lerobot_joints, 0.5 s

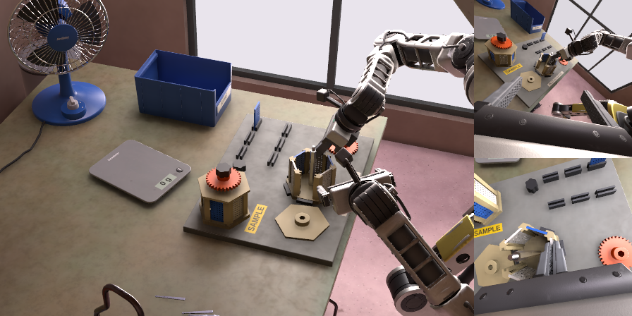R joints 39 61 -55 135 -146 97 88, 390 -269 799, 46 -23 -86, -44 -90 0, 3. L joints 48 39 -28 110 -74 81 -22, 407 69 987, -4 -87 -50, -98 -7 21, 110. Torso joints 312. Base. Camera 774 1217 2006, -10 -77 -63, -99 13 -1
{"right_j1.pos": 38.6, "right_j2.pos": 60.9, "right_j3.pos": -55.0, "right_j4.pos": 135.4, "right_j5.pos": -145.9, "right_j6.pos": 97.3, "right_j7.pos": 87.5, "right_grip.pos": 3, "left_j1.pos": 48.2, "left_j2.pos": 39.0, "left_j3.pos": -28.1, "left_j4.pos": 110.4, "left_j5.pos": -73.9, "left_j6.pos": 80.7, "left_j7.pos": -22.2, "left_grip.pos": 100, "t1.pos": 311.6, "forward.pos": 0.0, "left.pos": 0.0, "turn_left.pos": 0.0}

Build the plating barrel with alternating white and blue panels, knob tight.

{"right_j1.pos": 38.6, "right_j2.pos": 60.9, "right_j3.pos": -54.9, "right_j4.pos": 135.6, "right_j5.pos": -145.8, "right_j6.pos": 97.5, "right_j7.pos": 87.6, "right_grip.pos": 21, "left_j1.pos": 48.2, "left_j2.pos": 39.0, "left_j3.pos": -28.1, "left_j4.pos": 110.4, "left_j5.pos": -73.9, "left_j6.pos": 80.7, "left_j7.pos": -22.1, "left_grip.pos": 100, "t1.pos": 311.5, "forward.pos": -0.2, "left.pos": 0.0, "turn_left.pos": 0.0}
